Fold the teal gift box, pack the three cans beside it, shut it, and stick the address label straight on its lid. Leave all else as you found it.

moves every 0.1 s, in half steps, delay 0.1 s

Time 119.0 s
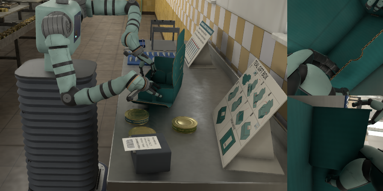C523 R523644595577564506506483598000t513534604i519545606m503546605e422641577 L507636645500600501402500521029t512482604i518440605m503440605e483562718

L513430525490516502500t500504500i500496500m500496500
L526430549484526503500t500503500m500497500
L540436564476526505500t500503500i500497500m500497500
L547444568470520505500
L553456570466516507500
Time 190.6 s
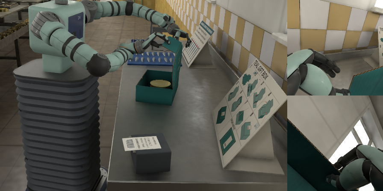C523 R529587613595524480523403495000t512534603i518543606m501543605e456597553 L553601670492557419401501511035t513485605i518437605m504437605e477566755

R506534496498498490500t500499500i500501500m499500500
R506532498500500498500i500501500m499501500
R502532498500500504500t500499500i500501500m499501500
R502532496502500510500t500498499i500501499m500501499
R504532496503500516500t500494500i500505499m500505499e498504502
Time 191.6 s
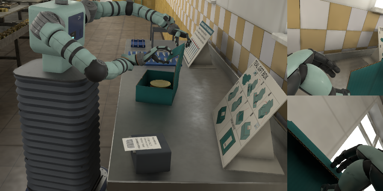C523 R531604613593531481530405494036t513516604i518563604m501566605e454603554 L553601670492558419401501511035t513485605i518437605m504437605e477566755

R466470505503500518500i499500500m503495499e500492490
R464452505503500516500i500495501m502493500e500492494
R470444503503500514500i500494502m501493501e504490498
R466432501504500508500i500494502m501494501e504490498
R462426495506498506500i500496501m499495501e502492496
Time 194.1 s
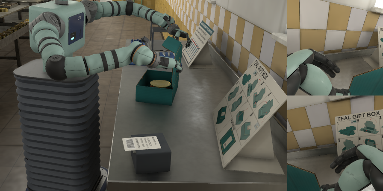C523 R530600564526557578595498469035t512516605i518563606m503563605e425590522 L553601670492558419401501511035t513485605i518437605m504437605e477566755

hold
R500500504
R500500506
hold
hold
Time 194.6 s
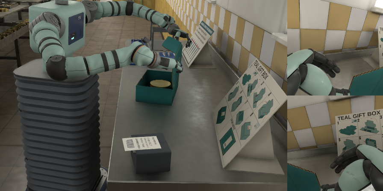C523 R531601565526557578595498469035t512516605i518563606m503563605e426590523 L553601670492558419401501511035t513485605i518437605m504437605e477566755

R505504526t500502500i500498500m500499500 L495504472t500498500i500501500m500501500
R512512551500502502500t501505499i500497499 L494512444t500495500i500503500e529484465
R514514553t501516497i500490498m500495499 L494514442t501485497i500510498m500505499
R510510544t500504500i500495500m500496500 L492512452t500496500i500504500m500505500
R501506526t500501501m500496501 L491506474t500498500i500503500m500505500
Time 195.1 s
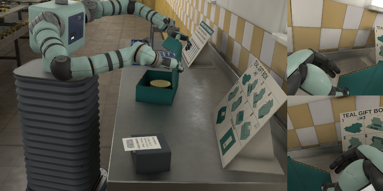C523 R534604573526557578595499469026t513522604i518558605m503561605e430591525 L552603661491557419401501511026t513479604i518441605m504439605e482563750

Rt500499500m501500500 Li500499500m500499500
Rt501514496i500492498m500495499 Lt501487497i500508498m500503499
Rt500501500i500498500m500497500 L496496500t500499500i500501500m500502500
Rt499500501i500497500m500496500 Lt499498501i500502501m500504501
Rt499498502i500498501m500496501 Lt499501501i500501501m500504500
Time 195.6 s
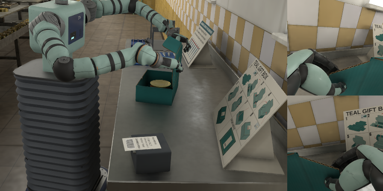C523 R534605576526558577595499468011t513530603i518552604m503555605e431592526 L552604657492558419401501511012t514470603i518448604m504444604e483561748

Rt500501501m500495500 Lt500498500i500503500m500505500
R498496502t500504500i500496500m500495500 Lt500496500i500505500m500505500
Rt500505500i500495500m500494500 Lt500496500m500504500
Rt500505500i500495500m500495500 Li500504500m500505500
Rt500505500i500495500m500495500 Lt500496500i500505500m500505500
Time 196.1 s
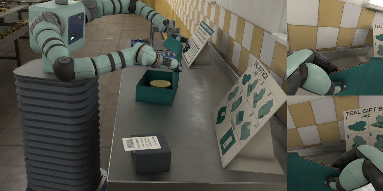C523 R534605577526558577595499469006t513530604i518548605m503549605e431592526 L552605657492558419401501511006t513469604i518451605m504450605e483561748

Rt500505500i500495500m500495500 Lt500496500i500505500m500505500
Rt501512496i499492497m500496498 Lt500496500i500505500m500501500
Rt503524488i499485492m501493495 Lt501492497i500505498m500503498
Rt505533480i498480488m501489493 Lt502480490i499512493m500507496
Rt505531481i500480488 Lt504470482i498519488m500511494
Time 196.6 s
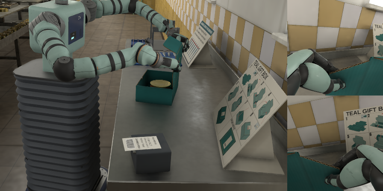C523 R534605577526558578595499469000t512534605i516544605m504545605e431592526 L552604657492558419401501511000t513467605i518455606m504454605e483561748

Rt505531482i501478488m500488494 Lt504470482i498520488m501511494
Lm502511494
Li498520489
hold
Lm497511494
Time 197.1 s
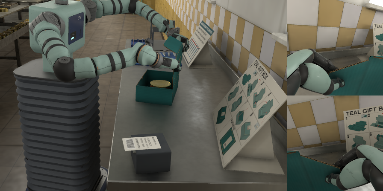C523 R534605577526558577595499469000t513535604i517544605m505545605e431592526 L552605657492558419401501511000t513465603i518456605m507455605e483561747

hold
hold
hold
R494498502500510500500 L484502495500492502500e491554514
R490498504500522500500 L484502499500480500500e485584519
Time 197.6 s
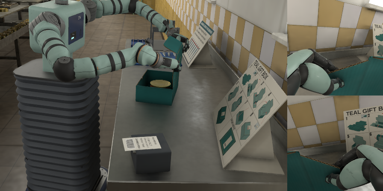C523 R534605577526558577595499468000t513535604i517544605m505545605e431592526 L552604657492558419401501511000t512464603i518456605m502455605e483561747

R486498507500526500500 L490500504498472498500e485570513
R488498508500526500500 L490498500498472500500e490560504
R490498508502526500500 L490500500498472500500e492552500
R487500514502532500500i498479488m500487492 L484500497500464500500
R479500521500550500500 L474502491500448500500
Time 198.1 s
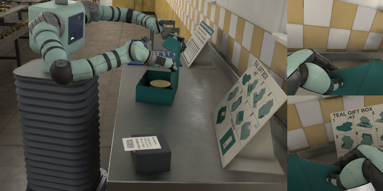C523 R532605577543557570585499448000t512535604i517543605m505545606e428596526 L549604657510557419401501488000t512464603i518456605m502454605e479579751

R475500529500560500500 L466500487498442500500m503514492
R475500533502554498500 L463500483498448500500m503513493e512574444
R477500537502540498500m503487493 L463500477498460500500e509582434
R476500539500528500500 L463500475498472500500e500578436
R476500539500518498500t503518492i498487494m502494497e516550561 L465500475498482498500t502484492i499513494m497508496e494568442
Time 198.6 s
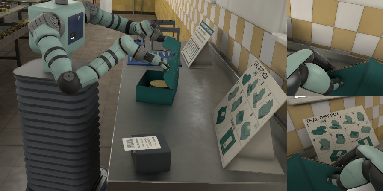C523 R526605582570557543553499415000t511535604i518544605m502545605e432610537 L542605655546557432416501445000t512463603i518455605m507454605e480596741

R477502537500508494500t499502499i500498499m499501500e500554560 L465500475498490494500t498498499i500502499m496501500e486562451
R481502533t498500500i501500500m499503501e494540544 L467500475498498494500t498500500i499500500m497498501e485550463
R487502530498494498500t498499500i502500500m499503501e499516520 L475500475500506496500t498500500i499500500m499497501e491528478
R493500530498482498500t498499499i501499499m499503500 L481500473502518498500t498500499i500500499m499496500e494512496
R497500528500472500500t499499499i501498499m499503500 L485500475502530500500t498501499i500501499m499497500e495496516
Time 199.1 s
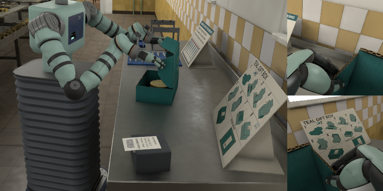C523 R522605590575555538547497412004t512532605i517550607m502547605e433621549 L535605650553554435421503439003t513467604i518450606m504452606e477611731

R499500524500462502500t499494499i501502498m500507500 L487500477500538500500t499507499i500498498m499492499e499478534
R499500524498456502500t500489499i501506497m501512500 L489500478500544500500t499514499i500495497m500488499e502464546
R496502510498450502500t499484498i500509496m501514500 L492502492502550500500t500520499i500492497m500485500e498448562
R489500480498442502500t500486499i500511497m502513500 L497500522504556500500t500515500i500492498m500490500
R486498455498440500500t501493500i500510498 L502496544502560500500t501507501i500493499
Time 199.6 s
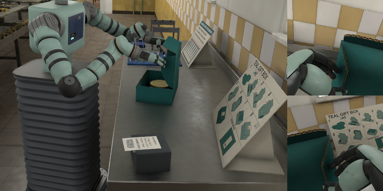C523 R521606596560556557571496430024t512521604i518560605m502557605e429612537 L531606645531555423406504465026t512479604i518438605m503441605e476604741

R490494448500444500500t501498501 L510496548502558500500t500500501
R500492440502454502500i500501501 L524494553502546502500i501500500
R513492424502470508500i500497503 L542492564500530508500i500502501
R541484430502484508500t500495500i500501502m500505500 L566482551500516510500t500505500i500497502m500494500
R584472455502492502500t500494500i500503501m500506500 L596468512500508504500t500506500m500493500
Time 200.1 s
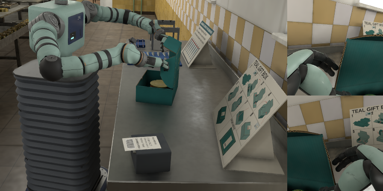C523 R519606581523558578596499472045t513511604i518570604m503567605e421588520 L535606659489557419401501514043t512488605i518431604m503433605e474578757

R589472481 L589470483
R548484496 L547486488500500498500m500498500
hold
hold
hold
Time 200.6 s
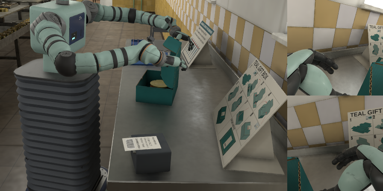C523 R535602575519557580597500476055t513506604i518573605m503573605e432586525 L553602659485557419402500518054t512494605i518427606m503427605e481577749

L496496498
hold
R504500498
hold
R496496500
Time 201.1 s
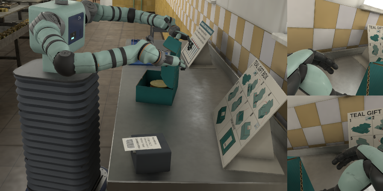C523 R534602575520557580597500476055t513506604i518573605m503573605e432587525 L552601658486557419402500518054t512494605i518427606m503427605e481577749

hold
hold
R499492524498494494500 L491492478500508494500
R502486548496486488500t500498500i500502500m500502500 L486488453498514488500t501503500i500497500m500497500
R500484552496478490500t500496500i500503500m500504500 L482486453498520488500t501504500i500496500m500496500
